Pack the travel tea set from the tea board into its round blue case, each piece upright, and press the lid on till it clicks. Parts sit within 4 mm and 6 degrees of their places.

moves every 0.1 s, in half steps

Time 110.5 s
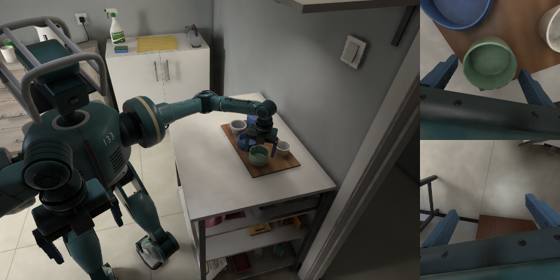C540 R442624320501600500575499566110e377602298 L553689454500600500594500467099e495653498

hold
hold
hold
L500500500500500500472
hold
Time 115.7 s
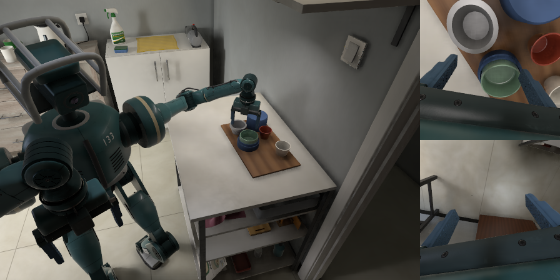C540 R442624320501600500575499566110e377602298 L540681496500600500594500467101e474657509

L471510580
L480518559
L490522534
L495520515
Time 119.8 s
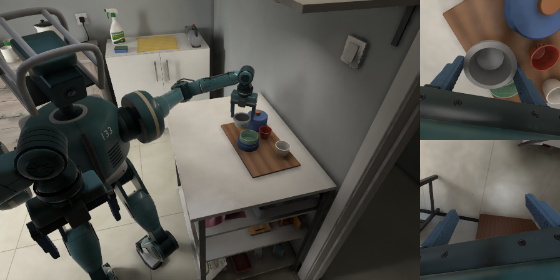C540 R442617320501600500575499566110e377597298 L538675500500600500594500467081e469647512

R500466500e500464500 Le489476500
R500464500e500462500 Le487472501
R500462500e500460500 L500502500e487470501
R500458500e500458500 Le489468500
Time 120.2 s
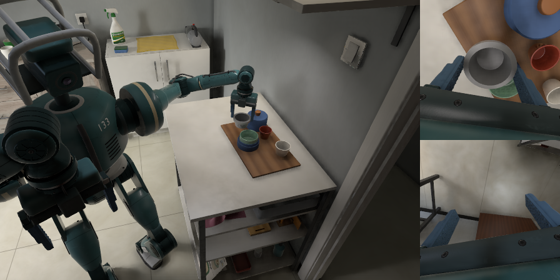C540 R442609320500600500575499566110e377589298 L538676500500600500594500466081e467641512

R500456500e500456500 Le489468500
R500454500e500456500 Le489468500
R500454500e500456500 Le491468499
R500456500e500456500 Le493466498
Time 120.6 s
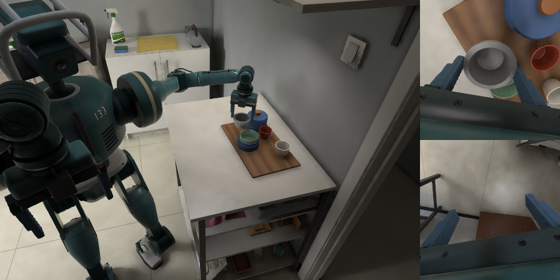C540 R442599320501600500575499566110e378579298 L538676500500600500594500467081e465635512

R500458500e500456500 Le493466498
R500460500e499458498 Le493466498
R500462500e499460498 L500498500e495470498
R500464500e500464500 L500498500e495472498
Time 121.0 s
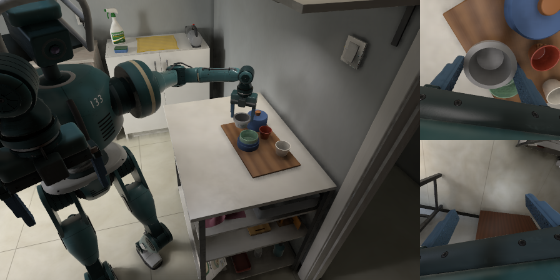C540 R442591320501600500575499566110e377570298 L538675500500600500594500467081e464627512

R500468500e500468500 Le497476499
R500472500e500472500 Le497478499
R500476500e500476500 Le497482499
R500480500e500482500
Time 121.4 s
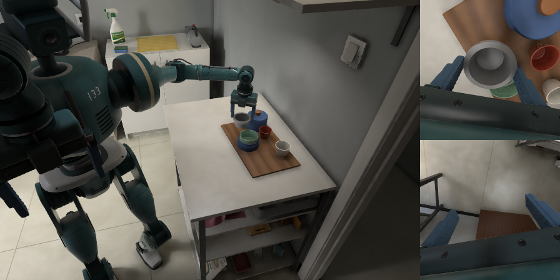C540 R442585320501600500575499566110e377564298 L538676500500600500594500467081e464623511

R500486500e500486500 L498498501
R500492500
L500498500
hold
hold
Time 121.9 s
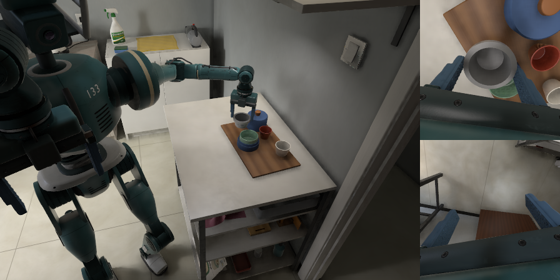C540 R442584320501600500575499566110e377563298 L538675500500600500594500467081e464621511

R500498500 L502496499
L503488492e502510495
L506478483e508522488
L516478457e524536478
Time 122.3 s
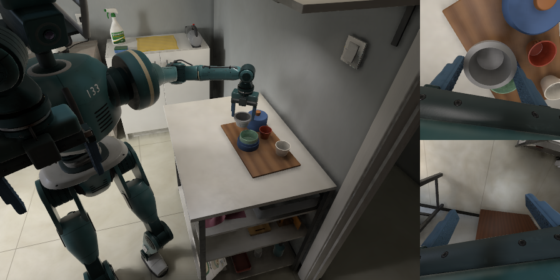C540 R442584320501600500575499566110e378562298 L539672497500600500594500467081e465624510

L525484432e538526477
L527492427
L524500439
L516504457
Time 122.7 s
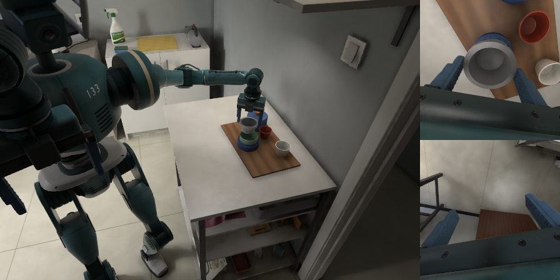C540 R442584320501600500575499566110e378562298 L544672483500600500594500467081e473627506

L510504475
L504502488
hold
hold
hold
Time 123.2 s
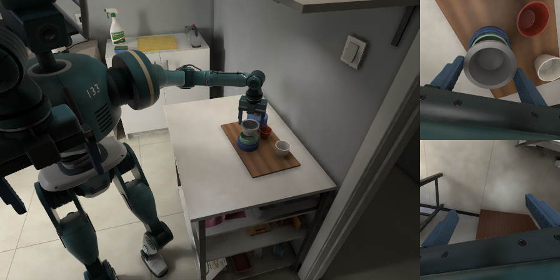C540 R442584320501600500575499566110e378562298 L545672481500600500594500467081e475627505

L502516499
L501532497
L499544498
L498548501
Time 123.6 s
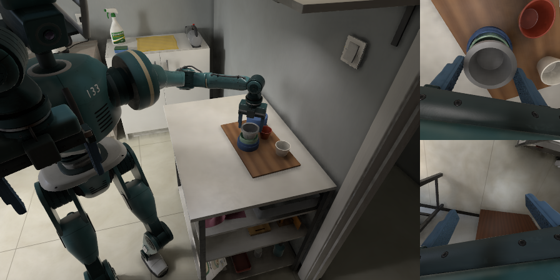C540 R442584320501600500575499566110e378562298 L545678481500600500594500467081e474628505

L499540503
L500526500502502499500
L502514499
L500508500500500500515
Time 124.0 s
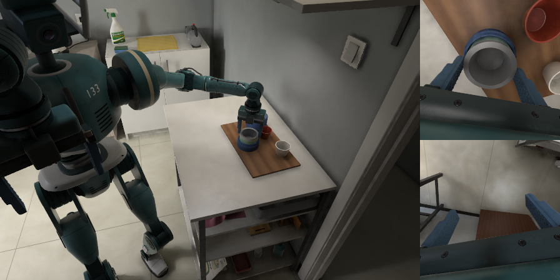C540 R442584320501600500575499566110e378562298 L545684481500600501594500466081e474629504

hold
L500502500
hold
hold
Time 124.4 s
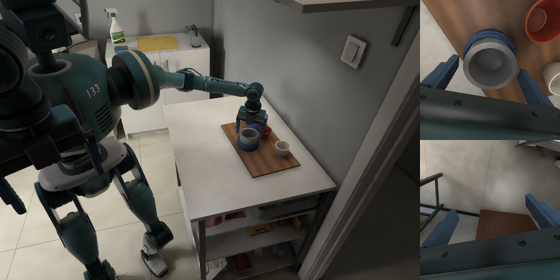C540 R442584320501600500575499566110e378562298 L545685481500600500594500466096e474629504

hold
L502488499
L509476496
L537474484
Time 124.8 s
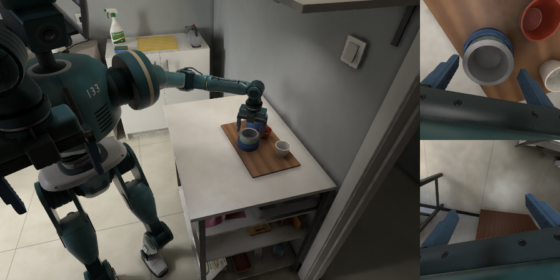C540 R442584320501600500575499566110e378562298 L547681480500600500594500466096e475629504

L566480470500500500486
L589490459
L596496454
L582498464
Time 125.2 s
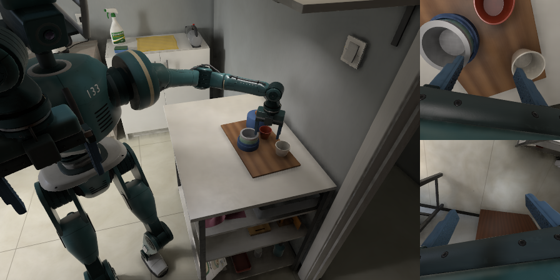C540 R442584320501600500575499566110e378562298 L565680472500600500594500466082e492622497

L566498472
L554502474
L550506479
L544512485
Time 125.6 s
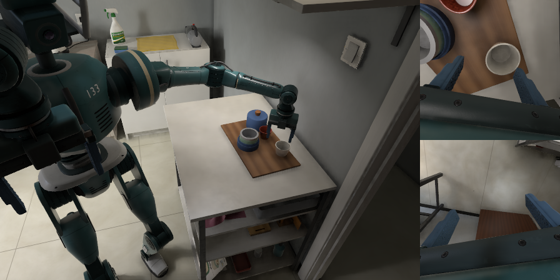C540 R442584320501600500575499566110e377562298 L576681467500600500594500466082e504615488

L534516489
L520518490
L508516493
hold
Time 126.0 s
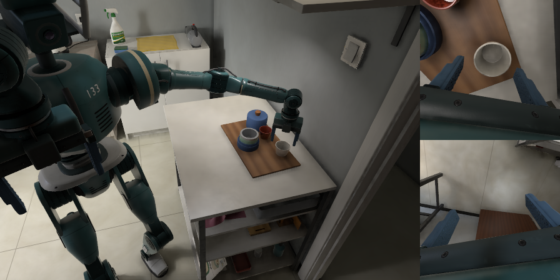C540 R442584320501600500575499566110e378562298 L580684465500600500594500466082e507618482

hold
hold
L505512502
L508524503
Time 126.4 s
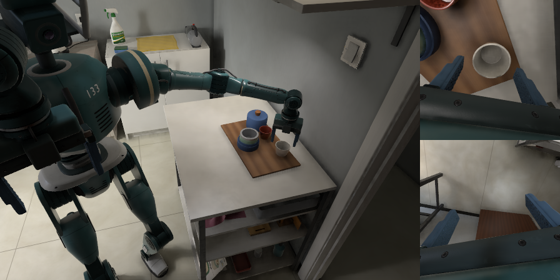C540 R442584320501600500575499566110e378562298 L581686466500600500594500466082e508619481

L505526502
L503520501
L502512499
hold
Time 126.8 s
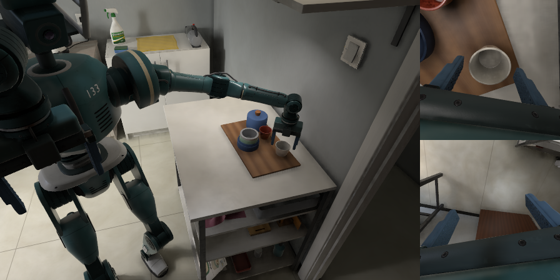C540 R442584320501600500575499566110e378562298 L581689466500600500594500466082e508622478

hold
hold
L498500501500500500472
hold
hold
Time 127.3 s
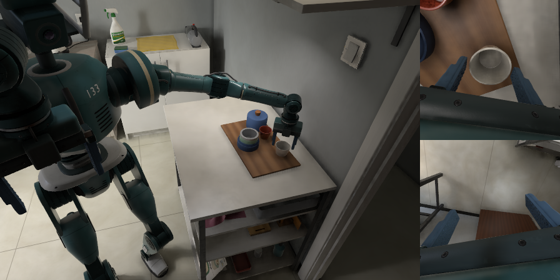C540 R442584320501600500575499566110e378562298 L581689466500600500594500466068e508622479

hold
hold
hold
L500492500
L500482500
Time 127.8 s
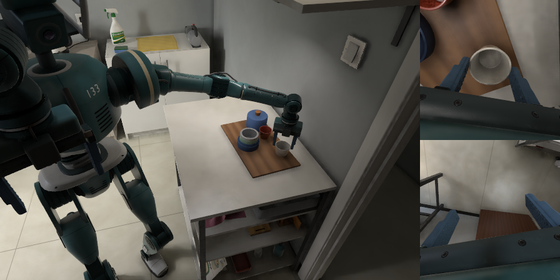C540 R442584320501600500575499566110e378562298 L581689466500600500594500466065e508621479

L499460503
L491434505e494452534
L482428509e490442545
L473446508e481454544
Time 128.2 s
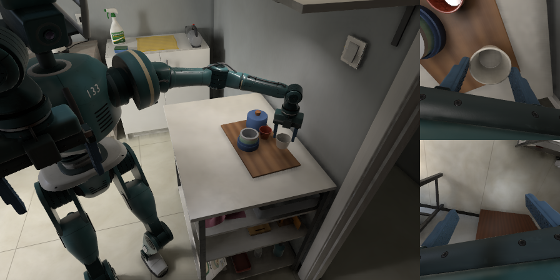C540 R442584320501600500575499566110e378562298 L579677467501600500594500466065e507613485

L469462508e478480537
L469468510e474496532
L466468513e469514529
L446474521e452540536
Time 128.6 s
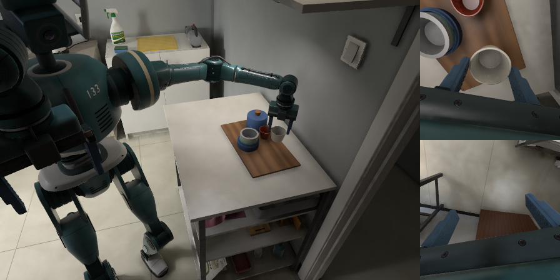C540 R442584320501600500575499566110e378562298 L572670469500600500594500466065e501612492

L422482532
L411490541
L413496540
L425500534
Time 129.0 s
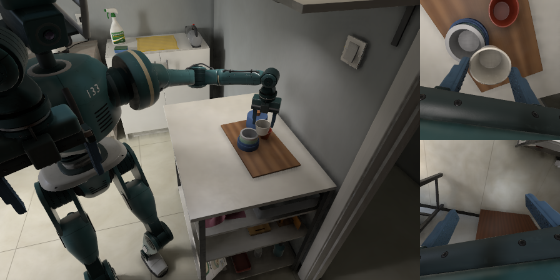C540 R442584320501600500575499566110e378562298 L555667477501600500594499466065e485624501

L439504526
L459506516
L474506510
L487504505
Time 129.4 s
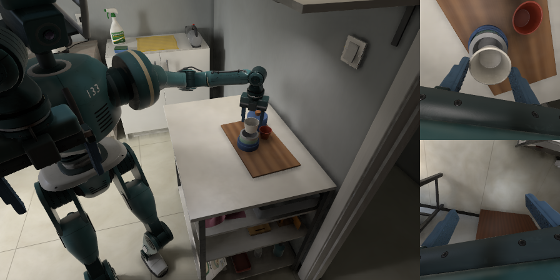C540 R442584320501600500575499566110e378562298 L546668481500600500594500466065e476629504

hold
hold
L502510499
L501522497
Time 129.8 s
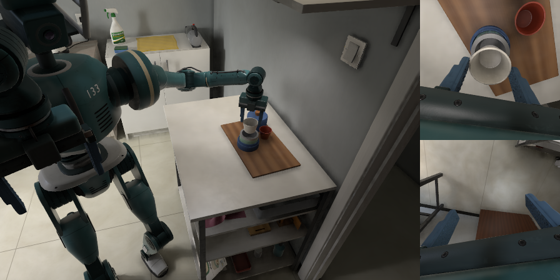C540 R442584320501600500575499566110e378562298 L545669481500600500594500466065e475629504

L499536498
L500544500
L500544500
L500538500
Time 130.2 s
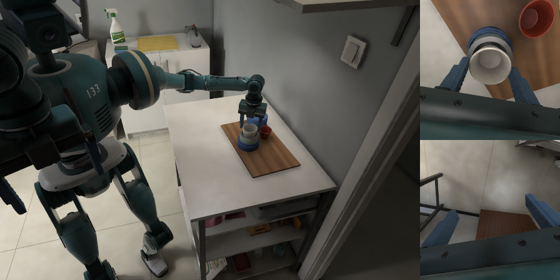C540 R442584320501600500575499566110e378562298 L545677481500600500594500466065e474631503

L500528500
L500516500
L500508500
L500506500500500500514
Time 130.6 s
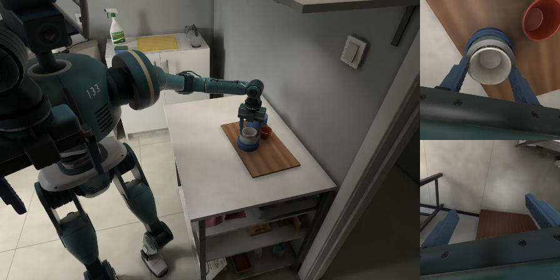C540 R442584320501600500575499566110e378562298 L545682481500600500594500466065e474632503

hold
R500500500
hold
hold
hold
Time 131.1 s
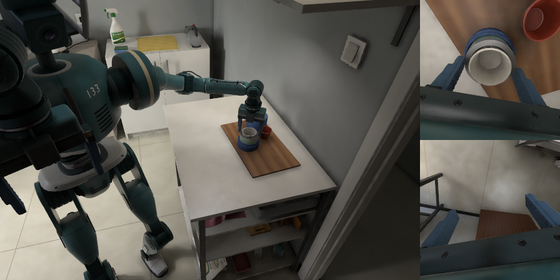C540 R442584320501600500575499566110e377562298 L545682481500600500594500466079e474632503

L503488501
L508476505
L536474520
L562482538500500500496
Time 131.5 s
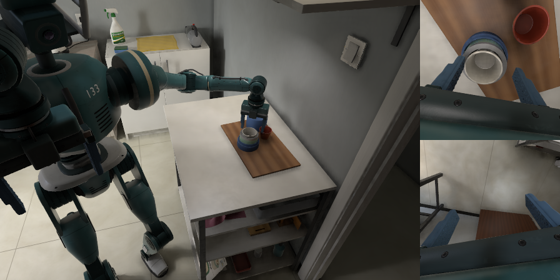C540 R441584320501600500575499566110e377562298 L550678484500600500594500466079e476630502

L581492548
L579504549
L565518539
L543530528
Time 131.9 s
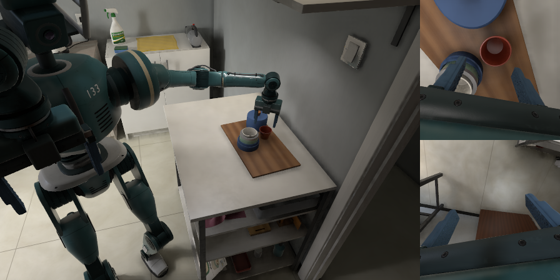C540 R442584320501600500575499566110e377562298 L565680493500600500594500466075e489624498

L523530515
L508524505
hold
L501504502
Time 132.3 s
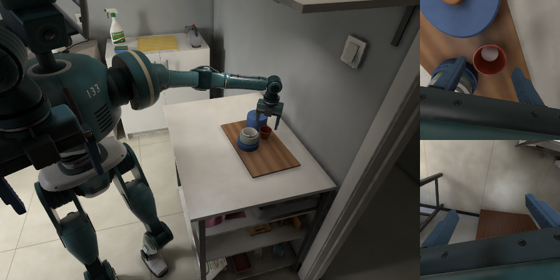C540 R442584320501600500575499566110e377562298 L567684494500600500594500466075e492623496

hold
hold
L501512502
L500524504
L499526503
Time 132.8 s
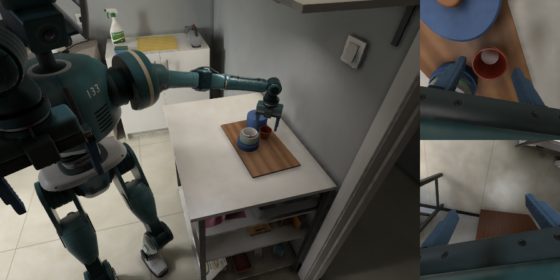C540 R442584320501600500575499566110e377562298 L567687495500600500594500466075e492624496

L500520500
L500512500
hold
hold
hold
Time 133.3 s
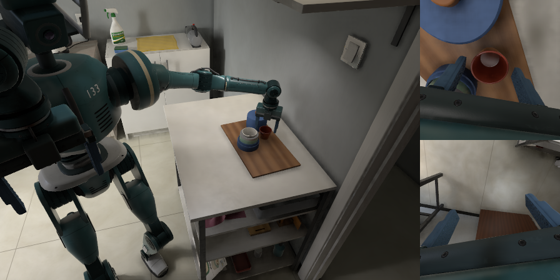C540 R442584320501600500575499566110e377562298 L567689495500600500594500466075e492625495

L500500500500500500472
hold
hold
hold
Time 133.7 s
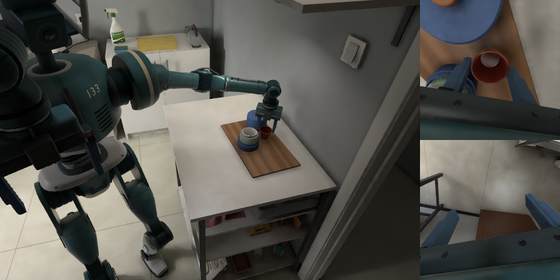C540 R442584320501600500575499566110e377562298 L567689495500600500594500466059e492625495

hold
hold
L500492500
L500480500
L497458499
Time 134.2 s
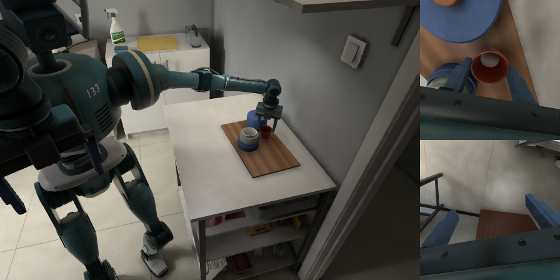C540 R442584320501600500575499566110e377562298 L567687495500600500594500466059e492625495

L495432498
L484414487
L465408475e473490525
L443426464
